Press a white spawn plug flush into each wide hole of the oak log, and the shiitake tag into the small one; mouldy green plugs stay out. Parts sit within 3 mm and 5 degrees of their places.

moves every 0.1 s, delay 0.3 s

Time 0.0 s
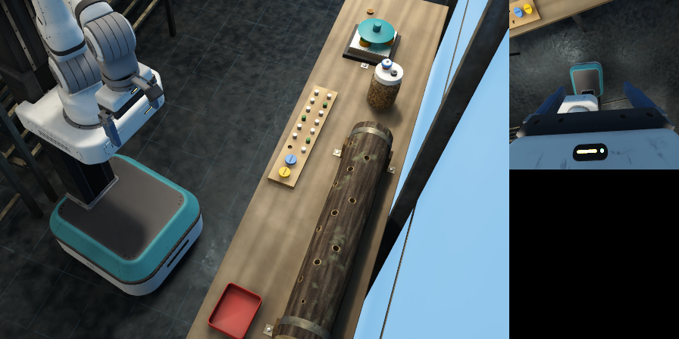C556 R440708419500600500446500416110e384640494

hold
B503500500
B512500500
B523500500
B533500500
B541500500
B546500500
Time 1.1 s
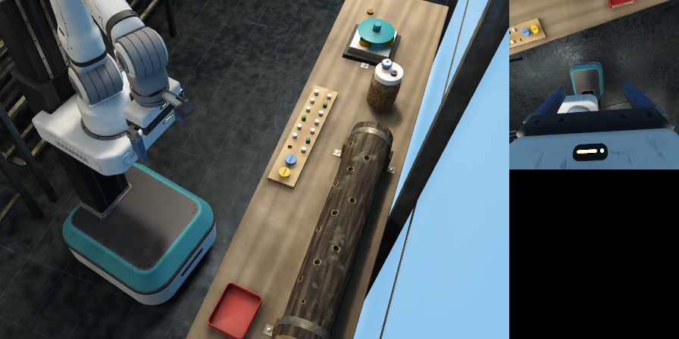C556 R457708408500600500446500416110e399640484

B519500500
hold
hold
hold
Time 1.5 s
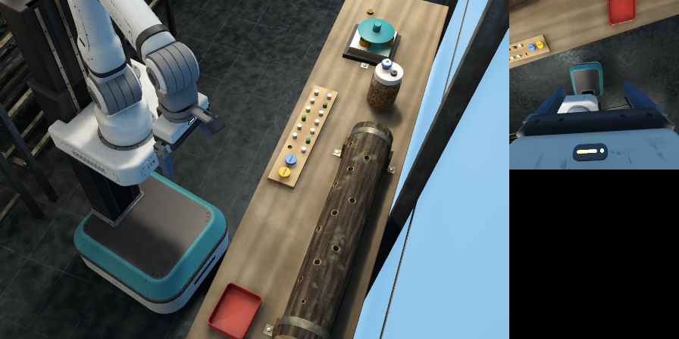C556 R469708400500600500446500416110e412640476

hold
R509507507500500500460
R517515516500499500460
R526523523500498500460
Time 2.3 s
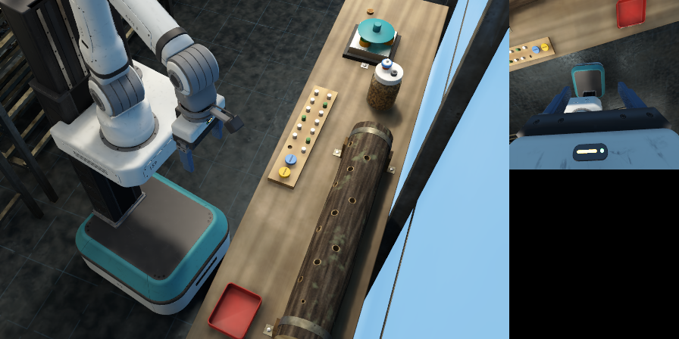C556 R477715406500600500447500415085e414640474

R535531531500497499464
R535530531501497499500
R535530531501497499500
R536530531500497500500
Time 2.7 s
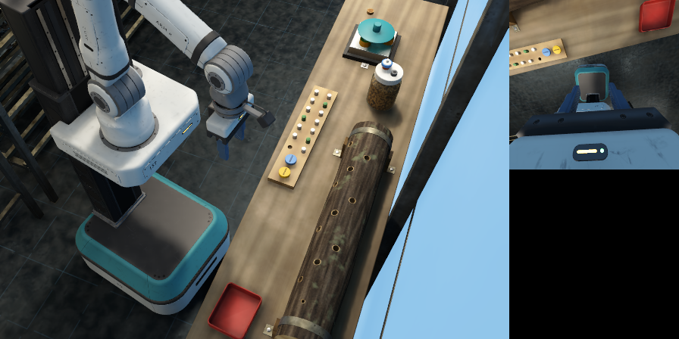C556 R491728419499600499450499413049e418640472

R536531531500496500500
R535531531500496499500
R535531531501496499500
R535531531501497499500
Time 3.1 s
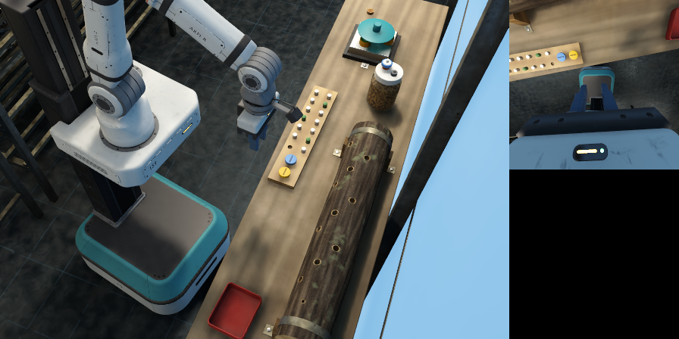C556 R505740432499600499454499411027e427641468

R535532530501497500500
R534533529500497500500
R532534528500497499500
R528535525500498499500
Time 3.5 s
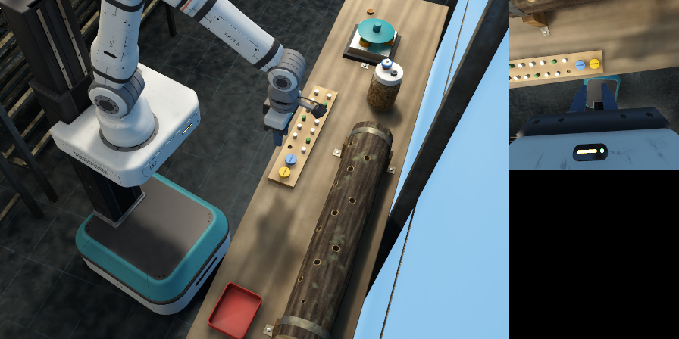C556 R520753445500600500459500409027e441644467

R524533521
R517529515500499500500
R511524509
R504514504501499499500
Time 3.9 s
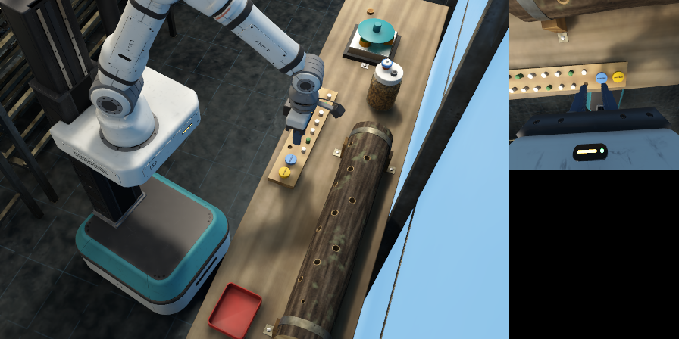C556 R532767456500600499462499407027e457650468

R501505501
hold
hold
R500508500
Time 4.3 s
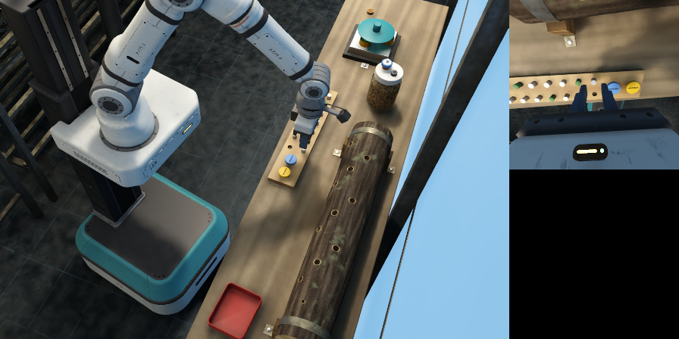C556 R536776459500600500463500407027e466655468

R500516501
R500521501
R500519501
R499514500
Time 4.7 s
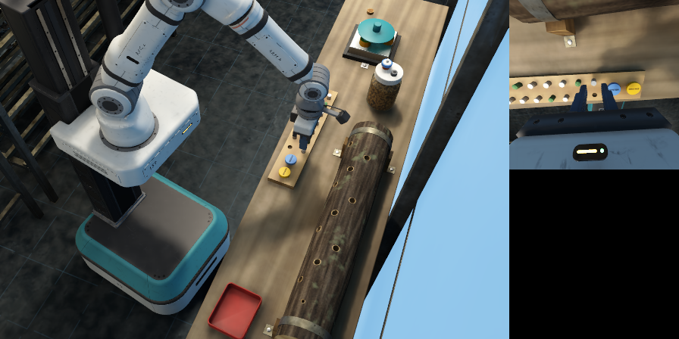C556 R536778459500600500463500407027e467655468

R500509500
R500505500
hold
hold
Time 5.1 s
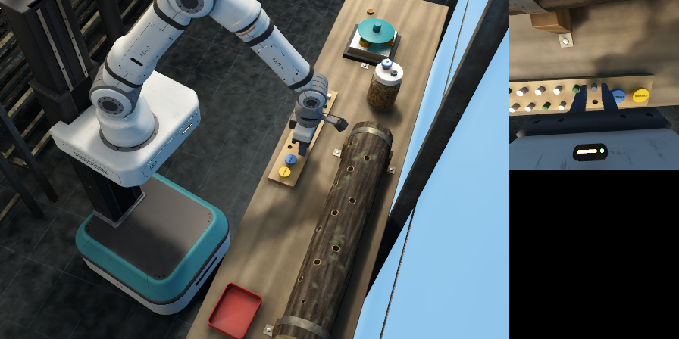C556 R536784459500600500463500407027e471658468

R500499500500500500474
hold
hold
hold
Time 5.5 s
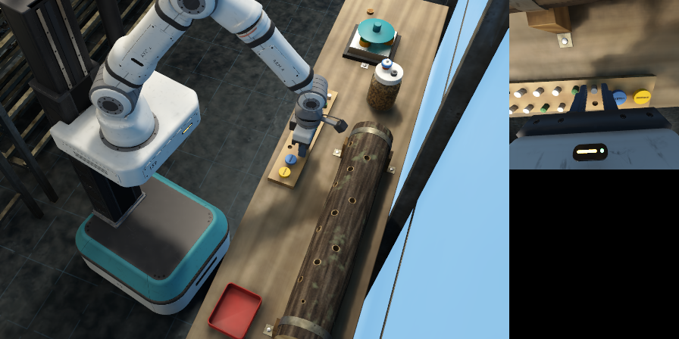C556 R536785459500600500463500407027e472659468

hold
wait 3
R499486496499500499500
R498473491498500497500
R495463479495500492500
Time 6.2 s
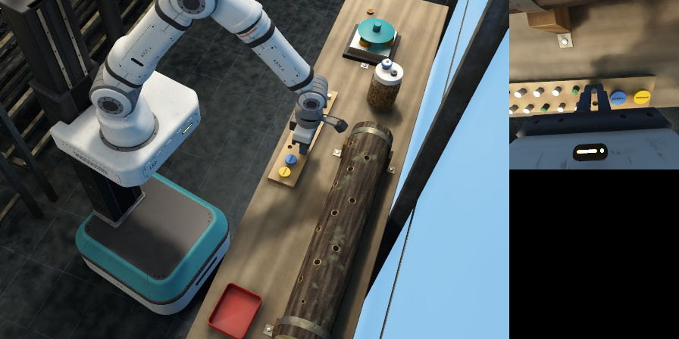C556 R536785459500600500463500407011e472659468

R492463467492501487500
R490467455489502484500
R488474449488502484500
R488480445488502484500
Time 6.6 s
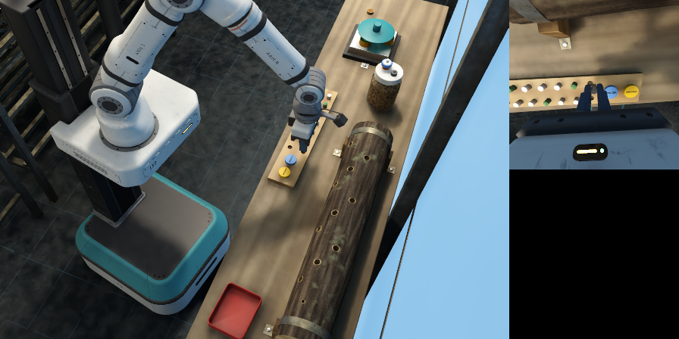C556 R535776455505600497463499407011e464654467

R488484444489501484500
R486487443489501484500
R486489442490501485500
R486490442492500485500
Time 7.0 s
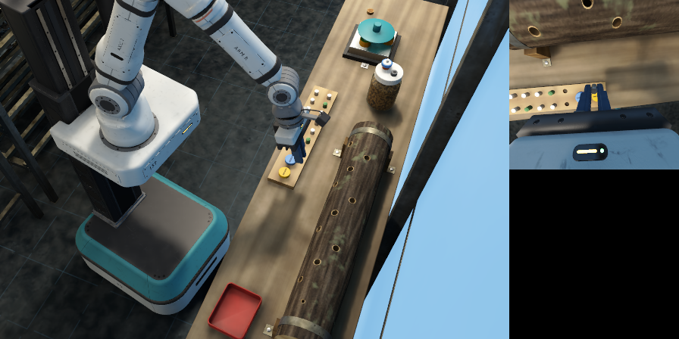C556 R531765435527595482460494409011e448646465

R487490443493499485500
R486490444494499486500
R486490446496499487500
R486489446497499487500
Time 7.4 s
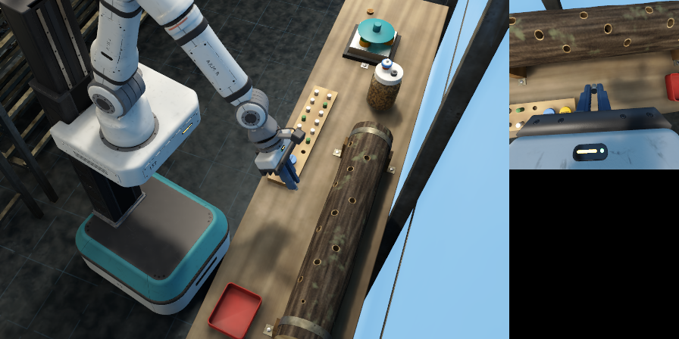C556 R525760413547583470458491410011e440644461

R486490447498499487500
R487491447498498488500
R489493448498498490500
R493496451498498492500
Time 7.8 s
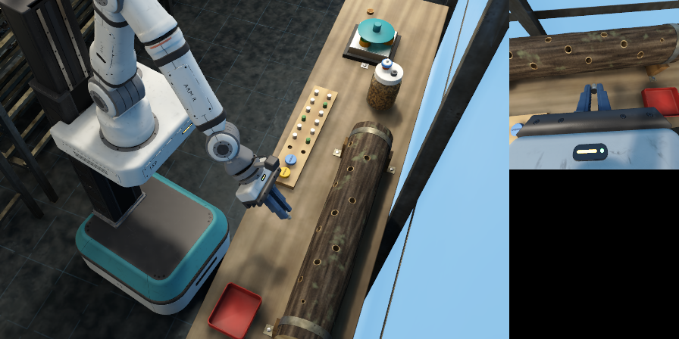C556 R519756391562571466458494410011e437645453

R497499457499498493500
R504504468499497495500
R509507478500497497500
R508505489
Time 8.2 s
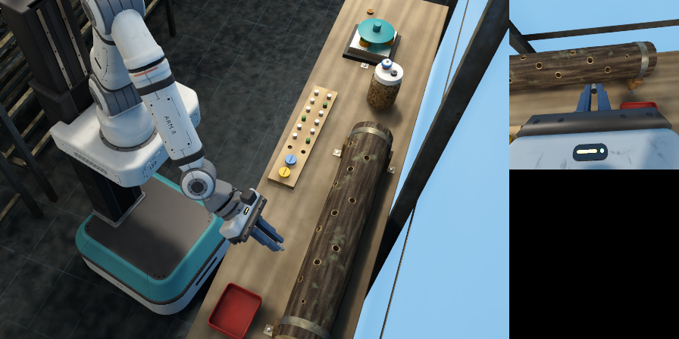C556 R515754370573560467460498408011e437649441

hold
hold
hold
R506504499500500499500
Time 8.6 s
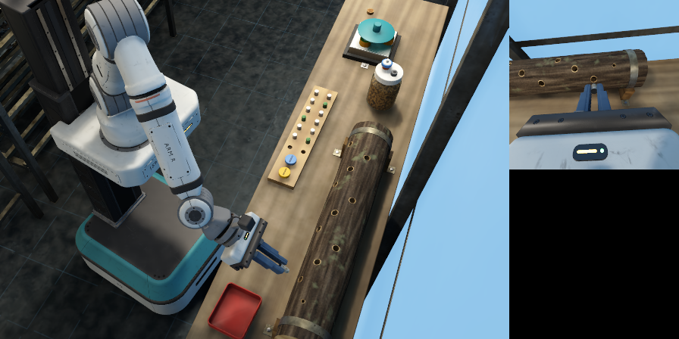C556 R517756360577556470463500407011e439653432

R511507497
R514509496
R513509496
R512508497
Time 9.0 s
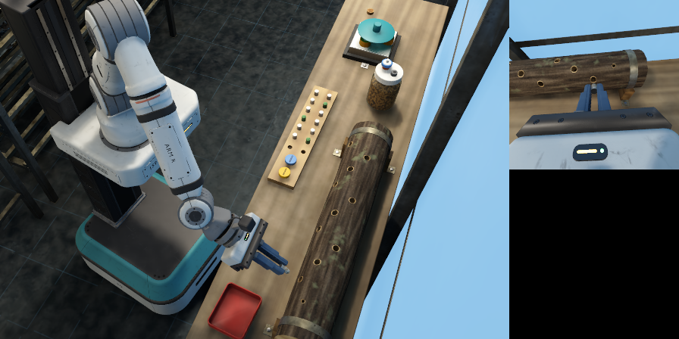C556 R518756360577556469463500407011e440654431

R511508496
R510507496
R508506497
R507504498
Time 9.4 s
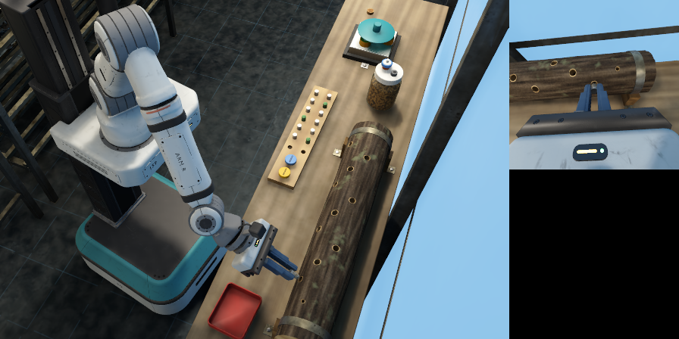C556 R523760358578555469463500407011e444657428

R508504498
R507504498
hold
hold
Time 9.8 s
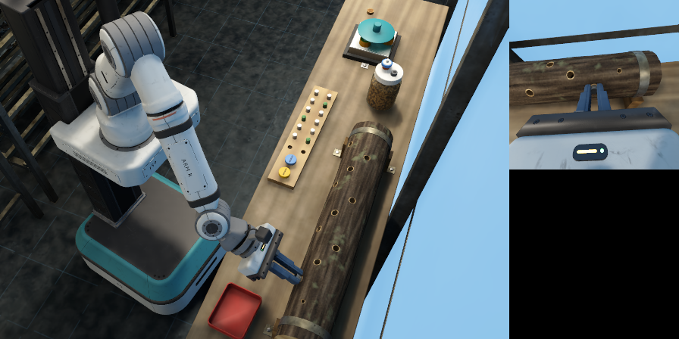C556 R526762357577555469463500407011e446659426

R503501500500500500510
R502500500500500500507
R500499501
R498498502
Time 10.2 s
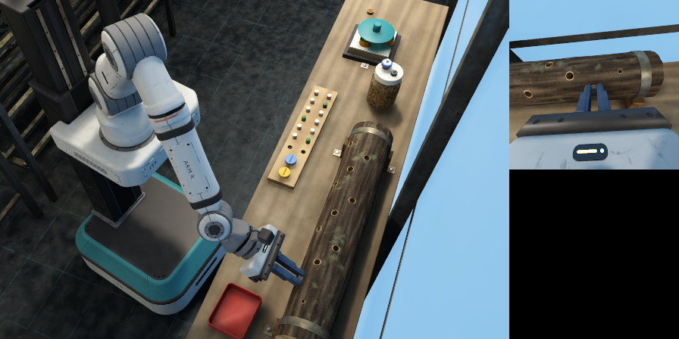C556 R527763356577556469463500407011e447660426

R495496503
R492494503
R494496502
hold
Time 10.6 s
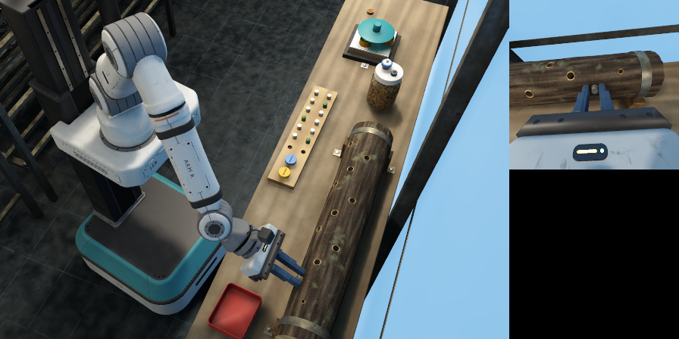C556 R526762357577556470463500407018e447659426

hold
R500500500500500500482
hold
hold
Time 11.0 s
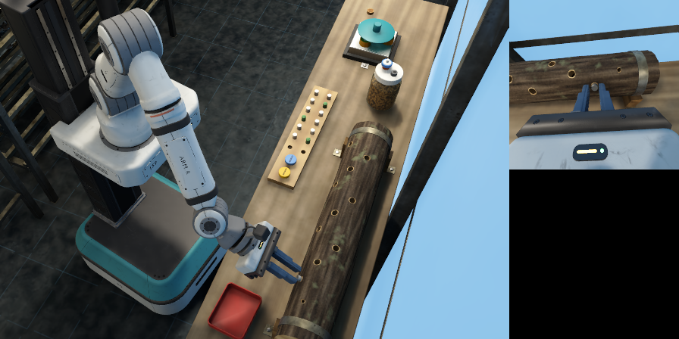C556 R524761357577556469463500407018e445658427

hold
hold
hold
R502501499
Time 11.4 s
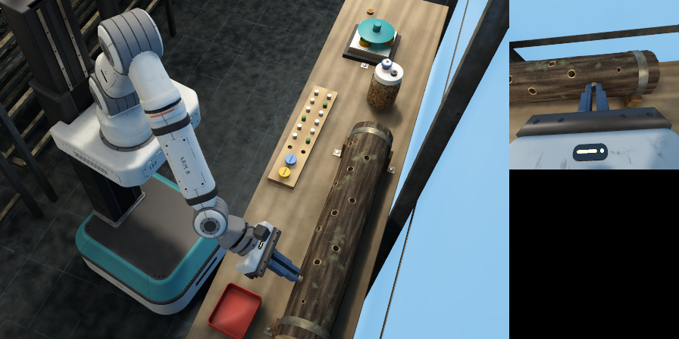C556 R524761357577556469463500407003e445658427

R506503498
R509506497
R510507496
R512508495
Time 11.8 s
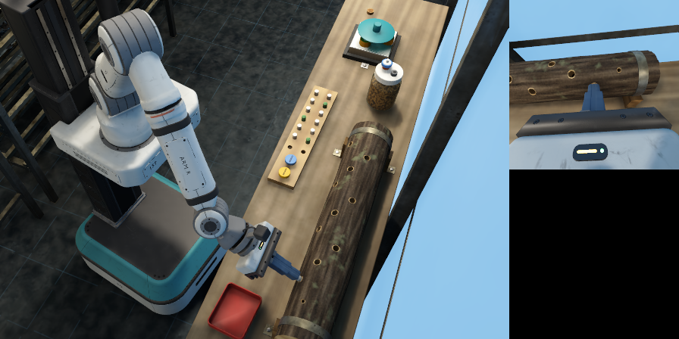C556 R525761357577556469463500407000e445658427

R513509495
R512508496
R511508496
R512508496
